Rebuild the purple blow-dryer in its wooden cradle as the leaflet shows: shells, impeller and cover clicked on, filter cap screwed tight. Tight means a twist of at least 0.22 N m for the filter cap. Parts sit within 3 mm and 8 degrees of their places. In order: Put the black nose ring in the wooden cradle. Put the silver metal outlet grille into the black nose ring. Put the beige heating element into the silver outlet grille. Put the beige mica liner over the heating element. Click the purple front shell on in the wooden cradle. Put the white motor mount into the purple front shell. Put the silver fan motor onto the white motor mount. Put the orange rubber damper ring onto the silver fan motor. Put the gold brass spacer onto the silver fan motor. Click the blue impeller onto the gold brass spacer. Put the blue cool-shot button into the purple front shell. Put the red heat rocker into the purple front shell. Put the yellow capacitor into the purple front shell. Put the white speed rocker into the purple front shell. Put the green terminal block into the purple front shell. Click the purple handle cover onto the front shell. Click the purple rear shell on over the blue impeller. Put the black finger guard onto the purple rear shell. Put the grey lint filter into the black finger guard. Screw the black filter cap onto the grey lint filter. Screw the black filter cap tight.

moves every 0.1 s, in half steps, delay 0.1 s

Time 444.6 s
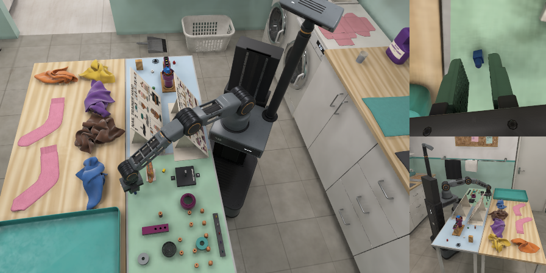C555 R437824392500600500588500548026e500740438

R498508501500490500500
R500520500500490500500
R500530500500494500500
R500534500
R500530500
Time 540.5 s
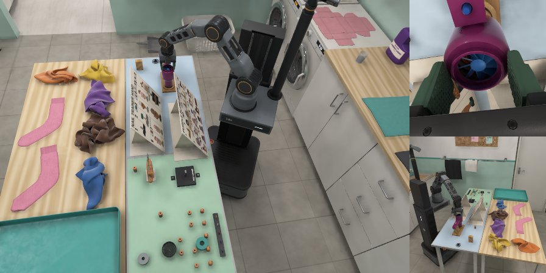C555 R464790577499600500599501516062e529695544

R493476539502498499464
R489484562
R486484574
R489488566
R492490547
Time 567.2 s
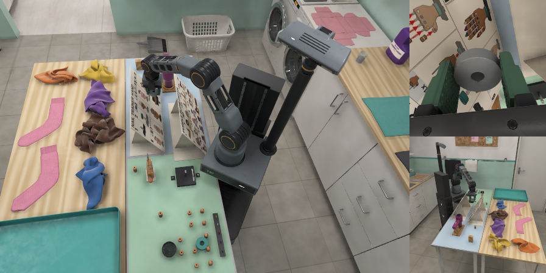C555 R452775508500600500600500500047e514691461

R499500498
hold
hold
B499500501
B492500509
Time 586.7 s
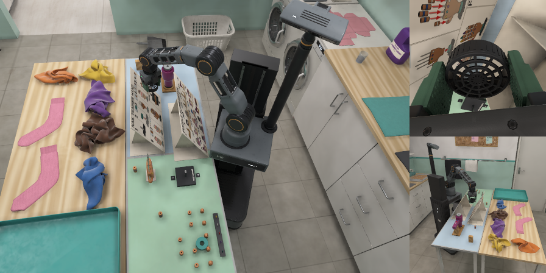C555 R449772516500600500576500565063e519690480

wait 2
R499500498
R498500496
hold
R499500498
hold
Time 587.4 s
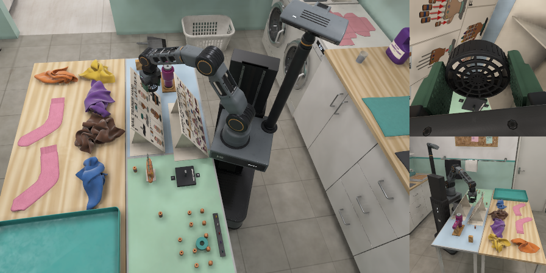C555 R449772515500600500577500564063e519690480

hold
B497500500
B488500500
B475500500
B462500499
B451500499
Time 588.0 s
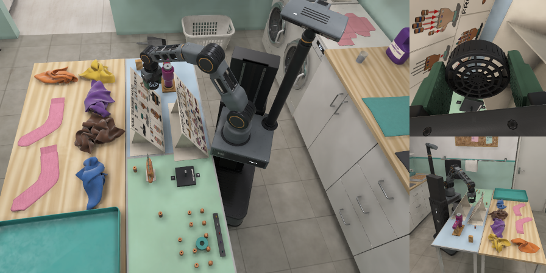C555 R451772525500600500577500564063e521690489

B444500499
B439500499
B436500498
B436500499
B440500499
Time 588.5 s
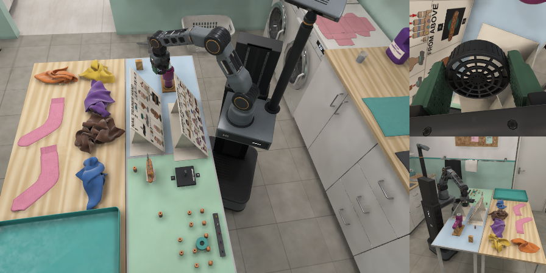C555 R459772557500600499577500564063e529690521

B447500499
B457500499
B468500500
B481500500
hold
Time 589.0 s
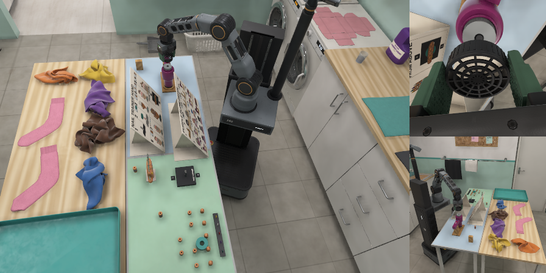C555 R464772576500600499577501564063e534690539

hold
hold
hold
R500520500
R499542498
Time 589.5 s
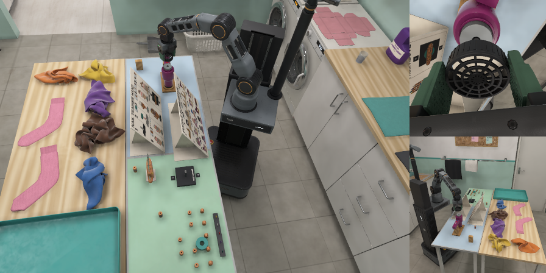C555 R464773577500600499577500564063e534691541

R499560498502498499500
R499562498
R499552498
R500536500
R500518500
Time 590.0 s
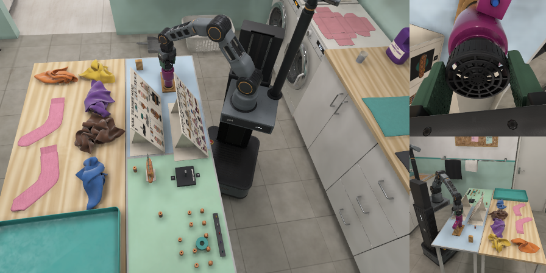C555 R464787576500600500576499565063e530695543

R500506500
hold
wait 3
R502498504
hold
hold
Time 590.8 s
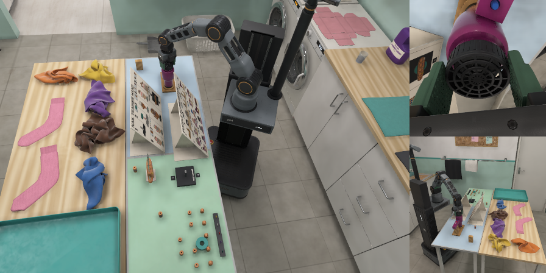C555 R464788577500600500576500564063e530695543

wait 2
R499502498
R501504497
R501508497
R500510500
R500512500
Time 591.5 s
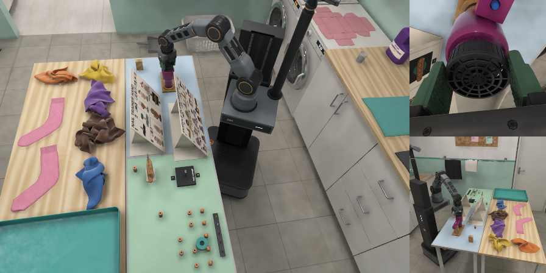C555 R464789577500600500576499564063e529695543

R500512500
R500500500
hold
hold
hold
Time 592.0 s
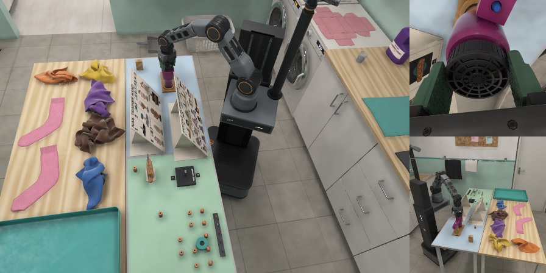C555 R464789577500600500576500564063e529695543

hold
hold
R500500500500544500500
R500500500500588500500
R500500500500604500500
R502500499500604500500
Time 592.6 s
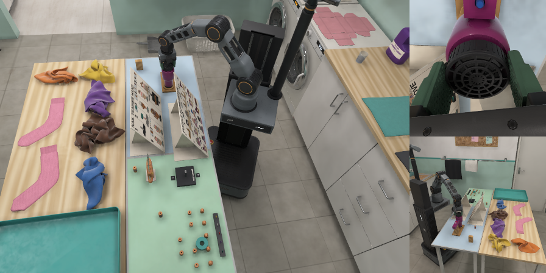C555 R464789577500600500598500520063e529695543

R502500499500606500500
R500500500500608500500
R500500500498606501500
R500500500498606501500
R500500500498606501500
